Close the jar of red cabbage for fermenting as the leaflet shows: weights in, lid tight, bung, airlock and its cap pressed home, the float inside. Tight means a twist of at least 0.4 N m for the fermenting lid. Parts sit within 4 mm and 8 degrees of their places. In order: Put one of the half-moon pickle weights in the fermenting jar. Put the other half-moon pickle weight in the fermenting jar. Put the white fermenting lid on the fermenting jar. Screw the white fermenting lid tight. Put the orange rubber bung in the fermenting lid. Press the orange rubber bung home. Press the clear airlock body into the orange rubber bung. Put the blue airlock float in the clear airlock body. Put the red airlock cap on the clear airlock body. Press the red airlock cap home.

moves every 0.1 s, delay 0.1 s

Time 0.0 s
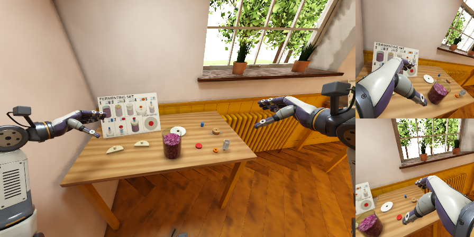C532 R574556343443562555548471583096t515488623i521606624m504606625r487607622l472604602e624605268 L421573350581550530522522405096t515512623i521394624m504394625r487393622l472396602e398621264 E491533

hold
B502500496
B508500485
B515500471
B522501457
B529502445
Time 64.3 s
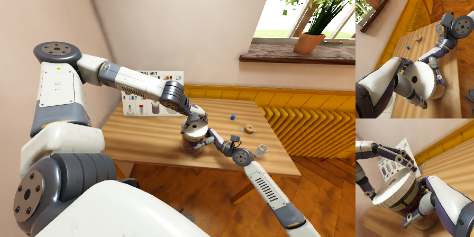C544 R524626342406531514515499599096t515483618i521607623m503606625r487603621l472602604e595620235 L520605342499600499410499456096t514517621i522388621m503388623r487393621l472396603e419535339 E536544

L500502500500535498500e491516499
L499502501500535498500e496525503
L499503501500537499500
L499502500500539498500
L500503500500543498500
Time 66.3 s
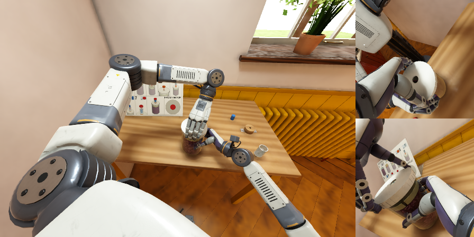C544 R524626342406531515516499599096t515482618i521607623m504606625r487603621l472602604e595620235 L520606343501600500550499586096t519518621i521388621m503390623r487395622l472396603e457546351 E536544

L500502500499509500500e508499500
L500503500499509500500t486471505i500514504
L500502500499507501500
Lt486470504r502503501
hold
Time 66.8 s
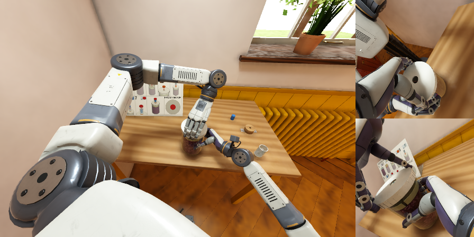C544 R524626342406531515516499599096t515482618i521607623m504606625r487603621l472602604e595620235 L519606343501600500558499581096t517518621i522389621m504390623r487394622l472396603e459545351 E536544

hold
R500500500500500500500t500519506m500494501 L500500500500500500500
hold
hold
hold
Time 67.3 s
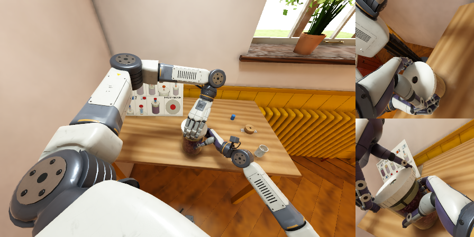C544 R524626342406531517517499598096t515483618i521607623m504606625r487603621l472602604e595621234 L519606343501600500556499583096t513518621i523389621m505389623r488394622l472396603e458545351 E536544

R500500500500500500500 L500500500500500500500t492471505i498513504
hold
hold
L501500499t496471506i497513504
Rt499515506i500486504m500495500r501497501 Lt497475506i497511504m502508502r501503501
Rt500506503i500494502m500498500r500499500 Lt498490503i499504502m501503501r500501500
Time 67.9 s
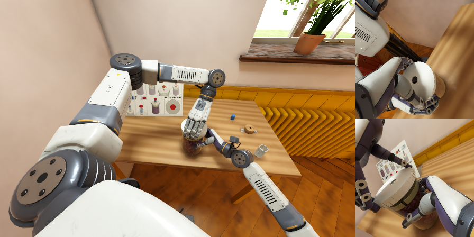C544 R524626342407531518518499598096t515482618i521607623m504606625r487603621l472602604e595621234 L519606343501600500555499583096t512518621i523389621m505389623r488393622l472396603e458545351 E536544

Rt500499499i500501500m500501500r500501500 Lt499500500i500500499m500499500r500499500
Rt500496496i500503498m500503499r500503500l500502499 Lt499503498i500498498m500497498r500497498l500498499
Rt499494495i500505497m500505498r500503500l500504498 Lt499505497i500496497m500496497r500495497l500496497
Rt500490493i500514489m500512492r500512495l500514490 Lt500510493i499486489m500488490r500487491l499485488
Rt501489494i500516487m500516490r500520488l499517486 Lt503513491i498486489r500484489
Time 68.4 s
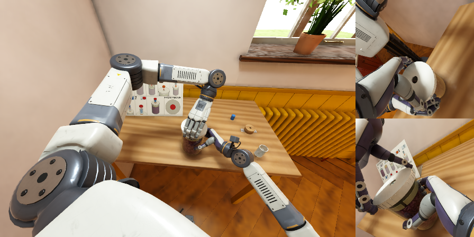C544 R524625342406531517518499598096t512479616i521611622m504610623r487606621l472604602e595620234 L519606343501600500556499583096t511522618i523385618m505385621r488389619l472395601e458545351 E536544

Rt505493497i501513489m500512492r500517489 Lt507508494i498493495m499492494r500488492
Rt506495498i500504497m500507496r500509494 Lt503503497r500494496
Ri500499501r500502498 Ll499496496
Rt501498500 Lt500499499i500501501
Lt498499500
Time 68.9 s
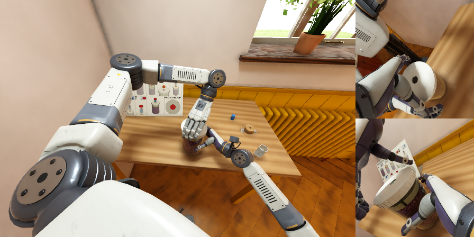C544 R523626342406531517517499598096t515471613i521625612m504624614r487625610l471618591e595621234 L519606343501600500556499583096t516532612i521375611m504375613r488375610l471381590e458545351 E536544

R502500500t500499499 Lt499500500
R516500499499497500500 L500501499499486500500t499500500
R533500496 L501502498499464500500e477504500
R545500495 L501502499499448501500
R546500493 L500501499499442500500e454502495
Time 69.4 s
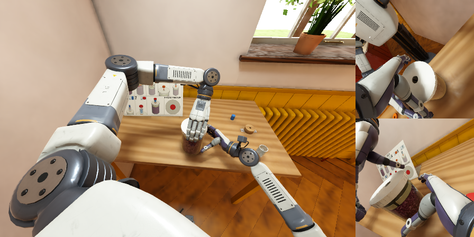C544 R532626341406531514515500599096t515469612i521624612m504625614r487625609l471618591e598619233 L520606342501600500527500596096t515531612i521375612m504375613r488374610l471379589e454546351 E536544

R531499495 L499500499499442500500
R513499498 L499499500499442500500e449500488
R501500500 L499500500499443499500
L499500500500443499500e453496482
L500499499500447499500
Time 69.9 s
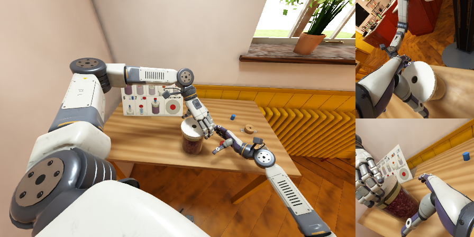C544 R543625339406531514515499599096t515469612i521624612m504625614r487625609l471619591e602618228 L520607342500600500430500571096t515531612i521375612m504375613r488374610l471379589e429547346 E536544

L500499499500454499500e470489484
L500497499499461499500
L500483500499476499500
L500470500500491500500
L500474500
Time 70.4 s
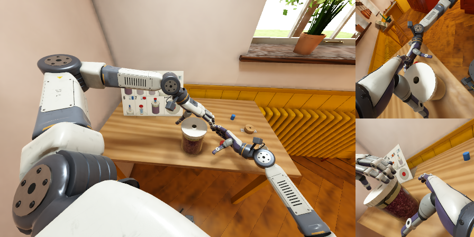C544 R543625339406531514515499599096t515469612i521624612m504625614r487625609l471619590e602618228 L519602342501600499401501513096t515531612i521375612m504375613r488374610l471379589e415543339 E536544

L500486500500500500500
hold
L500499501
hold
hold
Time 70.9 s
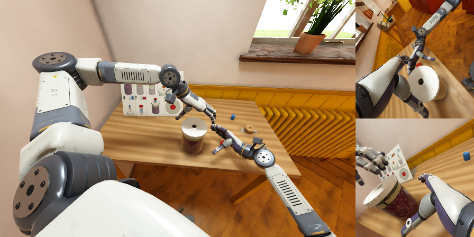C544 R543625339406531514515499599096t515469612i521624612m504625614r487625609l471619590e602618228 L520596343501600499401501513096t515531612i521375612m504375613r488374610l471379589e415541338 E536544

hold
Rt500502502i499497503m500492502r500499501
Rt501507506i497492507m500462503r500480506l500493506
Rt501512509i495486510m501432485r501436497l503463516
Rt498515509i495484509m502434466r502423471l506430500
Rt501512505m503459463r502443455l507431466
Rt500507503m502486476r502478464l505461454
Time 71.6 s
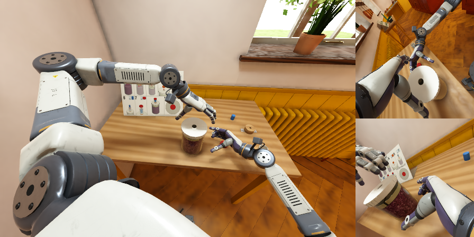C544 R543625339406531514515499599089t515481620i516612621m504558601r488562606l474578607e602618228 L519596343501600499401501513096t515531612i521375612m504375613r488374610l471379589e415541338 E536544

Ri500498501
Rm500499495l500500489
R500498500t500511502i500495502m500500497r500500495 L500499500
R503489499500504498500t500513502i500489502 L500492501499498500500e501495499
R506478497499508497500t500514501i500489501 L499485502498495500500e498493497
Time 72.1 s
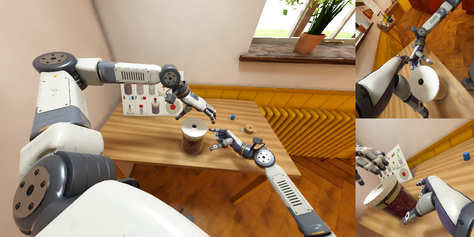C544 R543625339406531514515499599069t515490623i515604624m506543575r490540569l478539560e602618228 L519596343501600499401501513096t515531612i521375612m504375613r488374610l471379589e415541338 E536544

R509466495499512496500i500488500 L497484507495491500500
R510458493499515495500i500490500e519485491 L495487512492487501500
R511453494498517495500i500489500 L494491517491484500500
R512452495498518495500t500501498i500496500 L493493519491483500500
R513451495497519495500t500508499i500496499 L492494519490483499500
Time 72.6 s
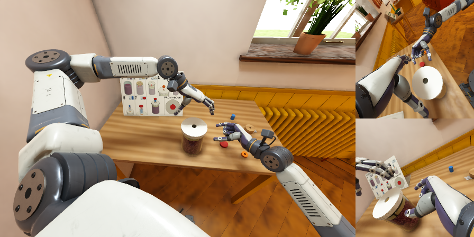C544 R548608338414539534536500593045t515504625i515585626m506544574r490540566l478539560e610611225 L518589347502599489400501494096t515531612i521375612m504375613r488374610l471379589e413539337 E536544

R513452495497518496500t500500499i500498500 L492495518490483498500
R513452495497518496500t500508500i501489499m500500498r500500499l501500499 L492496519491483498500
R513453495496518495500t500505500i500498500m500499500r501500500l501500500 L492496519491484497500
R515454495496518495500e505475530 L492496519491484497500
R519457494495518496500m500500501 L491497519492483496500
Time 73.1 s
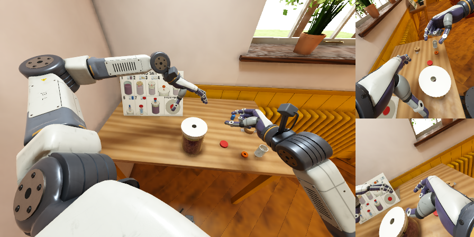C544 R556582336434548557565499576033t515512624i515576625m506544573r490540566l479539559e609608233 L514586356511596473407501464096t515531612i521375612m504375613r488374610l471379589e408542334 E536544

R526473492495518496500t500501500r499500500 L491497519492483496500
R532492491495518496500r499500500 L491497519492483495500
R530516492494518497500 L492497518492483494500e491503493
R524534494494518497500 L492497518493483494500
R518545496494518497500e495514490 L491497518493483494500
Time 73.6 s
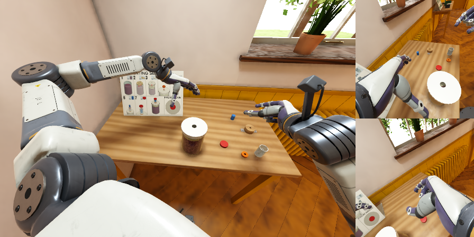C544 R571573332459557571586499551032t515514624i515579625m506544574r490540566l479539560e612600239 L510585366529589465422500437096t515531612i521375612m504375613r488374610l471379589e403545331 E536544

R513547497494518498500e493515493 L490498518493484493500
R512548497493518499500e489516496 L490498518494483493500
R511548497493518499500e487518498 L491498517495484493500
R511548498494518499500e486517499 L493498513496487494500
R510547498494518499500e485516500 L495498509497491495500
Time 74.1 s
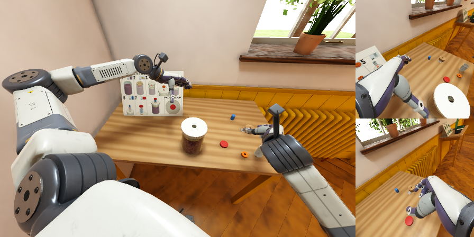C544 R580598330485566573598500520032t515514624i515579625m506544574r490540566l479539560e608608235 L506583375550580467445500417096t515531612i521375612m504375613r488374610l471379589e398549327 E536544

R510548498493518500500e483515501 L497499505499495497500
R510548498493518500500e482515502 L499500503500497499500
R510547499494518500500e482514503 L500500501
R509547498494518501500e481514504
R507538499495514501500e484511504
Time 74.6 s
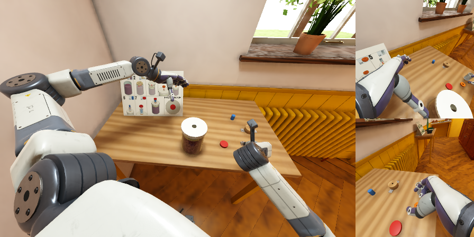C544 R586623329508574567599500488032t515514624i515579625m506544574r490540566l479539560e599617235 L505582378557577470453500412096t515531612i521375612m504375613r488374610l471379589e397551325 E536544

R504527500497510501500e488507504
R502514500498506500500e493503503
R501506499499503500500
hold
R500501500
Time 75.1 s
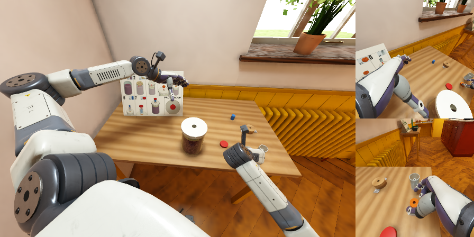C544 R588635328518577560596500471032t515514624i515579625m506544574r490540566l479539560e594620237 L505582378556577470453500412096t515531612i521375612m504375613r488374610l471379589e397551325 E536544

hold
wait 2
R500506500
R500512500
R500516500
R500515500
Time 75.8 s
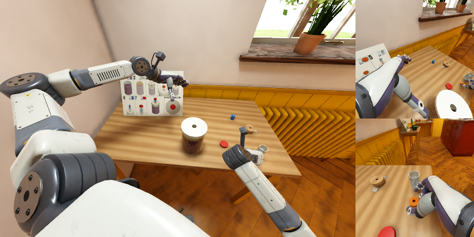C544 R588639328518578560596500471032t515514624i515579625m506544574r490540566l479539560e593621236 L505582378556577470453500412096t515531612i521375612m504375613r488374610l471379589e397551325 E536544

R500511500
R500507500
hold
hold
hold
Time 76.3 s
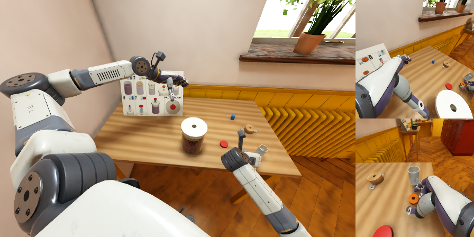C544 R588643328518578560596500471032t515514624i515579625m506544574r490540566l479539560e592622235 L505582378556577470453500412096t515531612i521375612m504375613r488374610l471379589e397551325 E536544

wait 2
Rt500512500i500488500
hold
Rt500511500i500488500
Rt500501500i500498500
Rt501505499i501494499m500500498r500500498l500501498
Rt501509497i502490497m500500497r500500497l500500497
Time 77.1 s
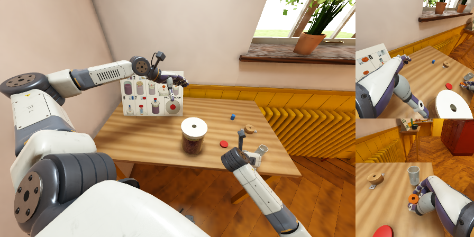C544 R588643328518578560596500471016t515525625i515568626m506544574r490540566l479539560e592622235 L505582378556577470453500412096t515531612i521375612m504375613r488374610l471379589e397551325 E536544

Rt501510497m500500497r500500497l501500497
Rt500511498i501489498m500500497r500500497l501500497
Rm500500497r500500497
Rt501510498m500500497r500500497l500500498
Ri501490497m500500497r500500497l500500498
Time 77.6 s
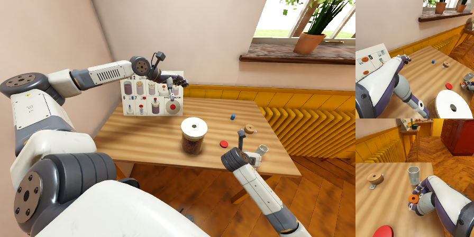C544 R588643328518578560596500471013t515527624i516566625m507544570r490540562l479539555e592622235 L505582378556577470453500412096t515531612i521375612m504375613r488374610l471379589e397551325 E536544

R500495500
R499487500499498500500m500500497r500501497l500501498
R494476502499494500500e508491506
R485464504498488501500m500500497l500501498e511488509
R475459505498483501500e509487512
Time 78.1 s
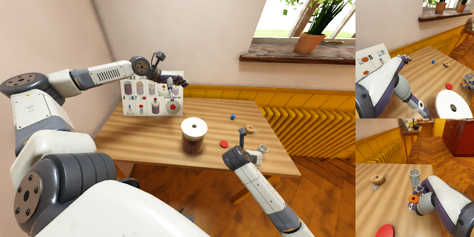C544 R587638328516578561597500475013t515527624i515565625m507544565r490541558l478540552e593621236 L505582378556577470453500412096t515531612i521375612m504375613r488374610l471379589e397551325 E536544

R469459507498481500500m500501498r500501499l500501499e505487515
R466462508497481500500e502486518
R465463509497481500500e500485521
R464464509498481500500r499502499e498485522
R463464509498481500500
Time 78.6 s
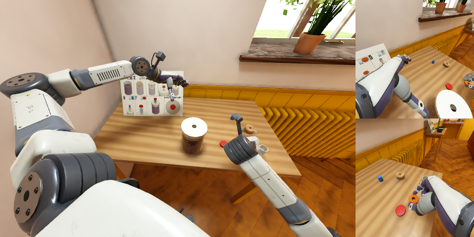C544 R571617332496581559600500507013t515527624i515565625m507545563r490542557l478541551e596613245 L505582378556577470453500412096t515531612i521375612m504375613r488374610l471379589e397551326 E536544

R462465509498480499500
R462466509498481499500e493480526
R461467509498481499500e500468527
R459468510498481499500e507457528
R458471510498480499500e508449527
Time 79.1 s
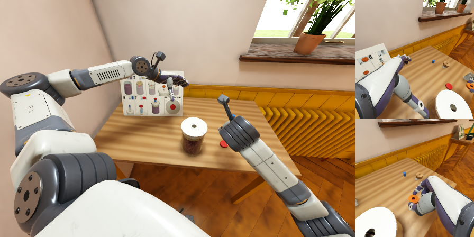C544 R550599336478583551591500541013t515527624i515565625m507545563r490543556l478541551e593602258 L505582378556577470453500412096t515531612i521375612m504375613r488374610l471379589e397551325 E536544

R457475511497481499500e505448525
R456486511497481499500e502454520
R456504511498481499500e494475514
R465517509499483499500e492498506
R480522505499487500500e497509499
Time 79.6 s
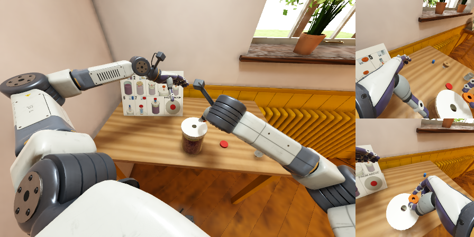C544 R527591342465586537572500570013t515527624i515565625m507545563r490543556l478541551e594580270 L505582378556577470453500412096t515531612i521375612m504375613r488374610l471379589e397551326 E536544

R492519502499492500500
R499511501500496500500
R500504501
hold
R500501500
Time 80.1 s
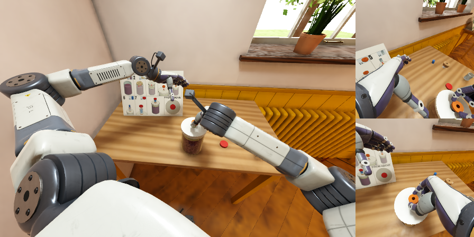C544 R521598343461587531562500579014t515527624i515566625m507545563r490543556l478541551e593583269 L505582378556577470453500412096t515531612i521375612m504375613r488374610l471379589e397551325 E536544

hold
hold
hold
hold
R500504500
R500508501
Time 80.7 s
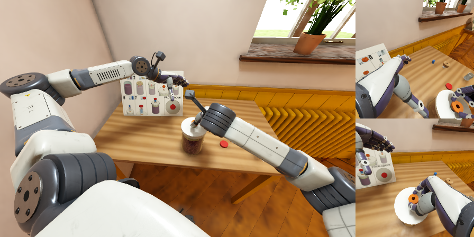C544 R521598343461587531562500579014t515526624i515566625m507545563r490543556l478541551e593583269 L505582378556577470453500412096t515531612i521375612m504375613r488374610l471379589e397551325 E536544

R500508501
R499505500
R498503501
R497502502
R499502501
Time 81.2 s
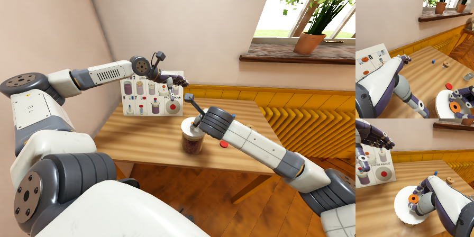C544 R521601343461587531562500579014t515526624i515566625m507545563r490543556l478541551e593585269 L505582378556577470453500412096t515531612i521375612m504375613r488374610l471379589e397551325 E536544

R500502500
hold
hold
hold
Rt501505499i500495499
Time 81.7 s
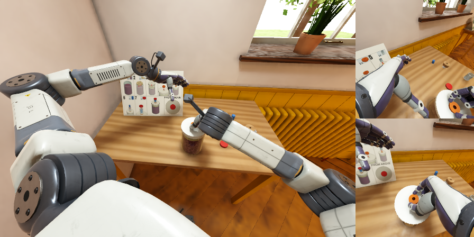C544 R520602343461587531562500579014t515526624i515566625m507545563r490543556l478541551e593585269 L505582378556577470453500412096t515531612i521375612m504375613r488374610l471379589e397551326 E536544

Rt500501500i500499500
Rt500498500i500502500
Rt500496500i500504500
hold
Ri500503500m500500501
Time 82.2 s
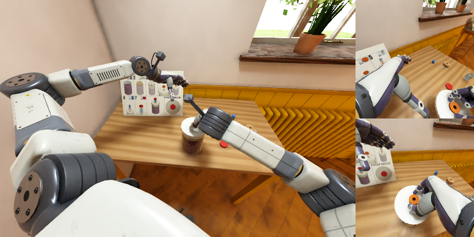C544 R520602343461587531562500579019t515523624i515569625m507545563r490543556l478541551e593585269 L505582378556577470453500412096t515531612i521375612m504375613r488374610l471379589e397551325 E536544

Ri500502500m500499505r500499502l501498503
Rm500500506r500498506l501498505
R500495500i500501500m500500506r500499504l500499504
R500487500m500500506r500499506l500500502
R505486504r500499505l500500502
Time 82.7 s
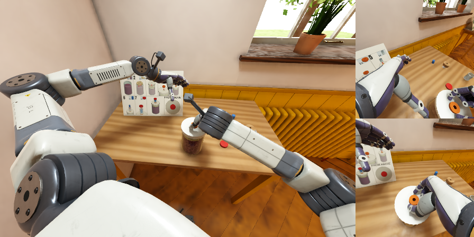C544 R520600343461587531562500579022t515521624i515572625m507544570r490541561l478540555e593585269 L505582378556577470453500412096t515531612i521375612m504375613r488374610l471379589e397551325 E536544

R514492512m500499503r500498504
R516499514r500500502e507495497
R510503509m499500501r500500501l501500502
hold
R499502500m500500501
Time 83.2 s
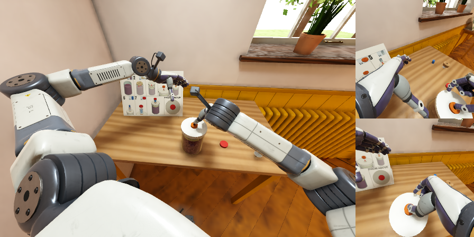C544 R525598348460587531562500579022t515521624i515572625m506543574r490540566l478539558e594582269 L505582378556577470453500412096t515531612i521375612m504375613r488374610l471379589e396551325 E536544

Rl500500501
hold
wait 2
R500503499
R500508499
R500510500
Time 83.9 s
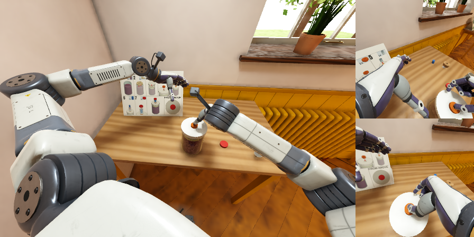C544 R525599348461587531562500579022t515521624i515573625m507543574r490540566l478539559e595583269 L505582378556577470453500412096t515531612i521375612m504375613r488374610l471379589e397551325 E536544

R500509500
R500511501t499499500
R499511502
R499511502t496498501
R498512502
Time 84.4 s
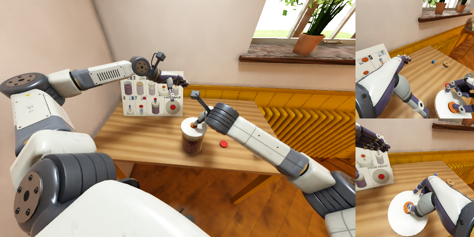C544 R525601348460586531561500579021t518522624i515573625m507543574r490540566l478539559e595585268 L505582378556577470453500412096t515531612i521375612m504375613r488374610l471379589e397551326 E536544

R498512502t495498501
R498513502t494497501
Rt493496501
hold
Rt492495501
Rt491495501
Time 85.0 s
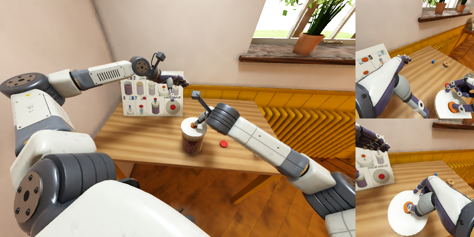C544 R525601348459586531561501579020t518523624i515573625m507543574r490540566l478539559e595585268 L505582378556577470453500412096t515531612i521375612m504375613r488374610l471379589e397551326 E536544

hold
R499495503499500499500t490494501
R498484503499500498500
R498481502t492494500
R499489499t502500499
Rt506503499
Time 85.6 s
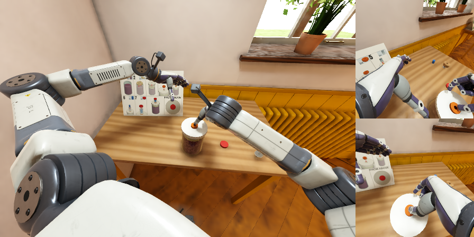C544 R525596348460587530561501579026t508517625i515573625m507543574r490540566l478539559e594582269 L505582378556577470453500412096t515531612i521375612m504375613r488374610l471379589e397551325 E536544

hold
hold
hold
hold
Rt501497501i501505501m499500504
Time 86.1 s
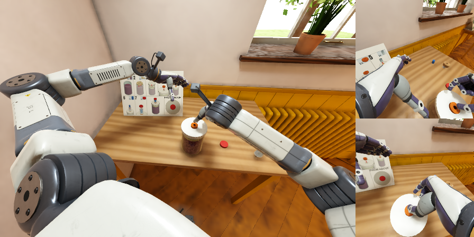C544 R525595348460587530561500579023t514520624i515573625m507543574r490540566l478539559e594582269 L505582378556577470453500412096t515531612i521375612m504375613r488374610l471379589e397551325 E536544

Rt500487502i502514502m499505523
R500500500t500476501i505525501m498528544
Rt500473498i505526498m499552543
Rt501481497i506518497m500551526
Rm503534506
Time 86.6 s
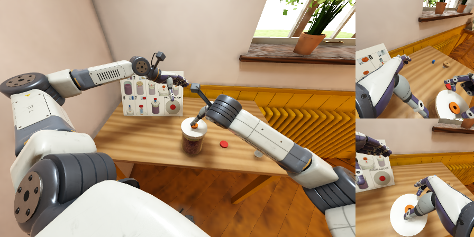C544 R525595348460587530561500579082t515494625i520601626m504580623r490540566l478539559e594582269 L505582378556577470453500412096t515531612i521375612m504375613r488374610l471379589e397551325 E536544

Ri503503499m502517500
hold
R500499500500501500500t500505501i501493501m500493500
R504490499500502500500t500516501i500485501m500488500
R510483497501503501500i500486501m500488500
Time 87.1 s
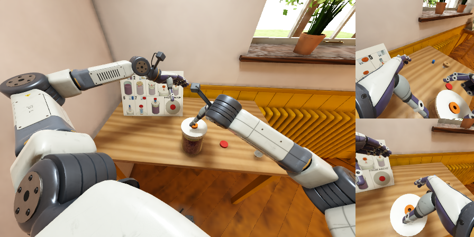C544 R525595348461587531562500578094t515492624i524601625m506600625r490540566l478539559e594582269 L505582378556577470453500412096t515531612i521375612m504375613r488374610l471379589e397551325 E536544

R527488492501506501500t500512500i500489500m500488500e518495489
R544499488501509502500t500501500i500499500m500498500e528503478
R552508486502510502500t500506500i500496500m500495500r500500499l501500499e531511470
R552513486502511502500t500502500i500501500m500499500r501500500l501500500e530513467
R550516486502511502500t500507500i500497500m500496500r500500499e527513466
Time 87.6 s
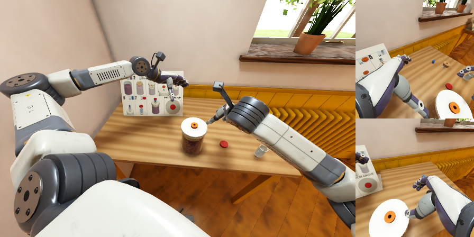C544 R544593343463585538572500569066t515507625i524588626m506588625r490540566l479539559e604582262 L505582378556577470453500412096t515531612i521375612m504375613r488374610l471379589e396551325 E536544

R549517486502511502500t500502500i500497500m500497500r500500501l500500501e525513464
R549518486502511502500t500503500i500499500m500498500r499500500e522513463
R549518487502511501500t500499500i500498500e520511463
R550520487502511501500e518510463
R549520487502511501500e516509463
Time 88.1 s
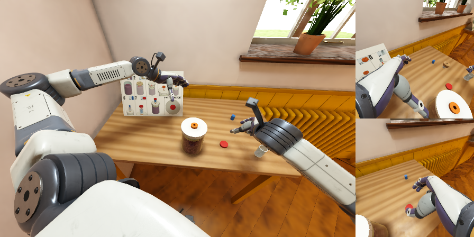C544 R571602336469582549585500553060t516510625i524585626m506585625r490540566l479539559e617589243 L505583378556577470453500412096t515531612i521375612m504375613r488374610l471379589e397551325 E536544

R549521487503511501500r501500500e513509462
R547521487503511501500e511508463
R547523487503511501500e509507465
R545524487502510501500
R534522491502508501500
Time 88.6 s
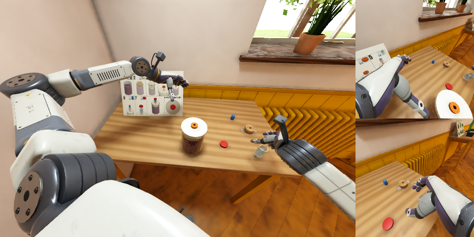C544 R596613329478578558593500536060t515509625i524585626m506585625r490540566l479539560e623593223 L505582378556577470453500412096t515531612i521375612m504375613r488374610l471379589e397551326 E536544

R522517494501506501500
R511511497501504500500
R504506499
hold
hold
